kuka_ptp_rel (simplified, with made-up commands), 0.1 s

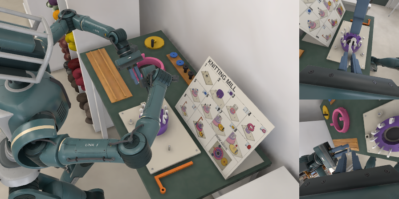R joints 106 32 -98 91 -46 55 44, 476 12 225, -5 70 -71, 6 -71 -71, 17. L joints 88 52 -82 111 -75 53 -27, 469 73 177, 19 -69 -70, -98 -18 -9, 11. Torso joints 320. Base. Camera 184 -861 1143, 23 63 -74, 94 -34 0

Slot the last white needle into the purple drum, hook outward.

R: PTP_REL {A1 -0.55, A2 -0.74, A3 -0.08, A4 -0.12, A5 -0.25, A6 -0.74, A7 -0.01}
L: PTP_REL {A1 0.02, A2 0.00, A3 -0.01, A4 0.03, A5 -0.03, A6 0.00, A7 0.05}
L: GRIP(0.0)
